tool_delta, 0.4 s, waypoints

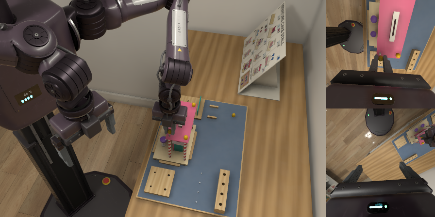R -177 594 403, 0 100 0, 70 0 72, 110. L 5 909 669, 0 100 0, 97 0 -24, 13. Base. Camera 1114, -2 76 65, 100 2 0

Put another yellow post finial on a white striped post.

R500500500500500500500 L504498506499500500487 B500500500
